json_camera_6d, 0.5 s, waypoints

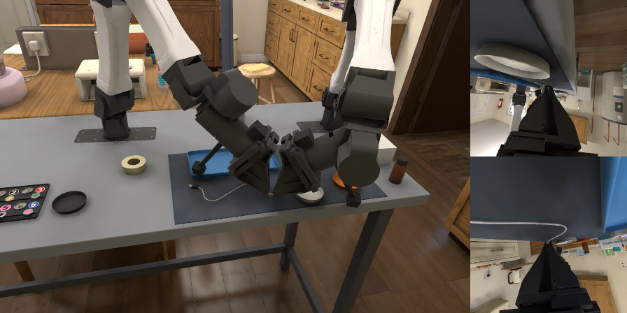R 57 64 633, 72 66 21, 25 -53 81, 6. L 87 69 627, -80 37 47, -24 52 -82, 4. Camera 420, 4 -84 -55
{"right": {"position": [0.057, 0.064, 0.633], "rotation": [-0.651, 0.532, 0.541, 0.246, -0.527, 0.814], "gripper": 0.006}, "left": {"position": [0.087, 0.069, 0.627], "rotation": [0.550, 0.768, 0.328, -0.242, 0.523, -0.817], "gripper": 0.004}}

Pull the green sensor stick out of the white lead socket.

{"right": {"position": [0.047, 0.068, 0.641], "rotation": [-0.677, 0.491, 0.548, 0.257, -0.540, 0.801], "gripper": 0.002}, "left": {"position": [0.094, 0.072, 0.626], "rotation": [0.582, 0.750, 0.313, -0.238, 0.526, -0.817], "gripper": 0.002}}
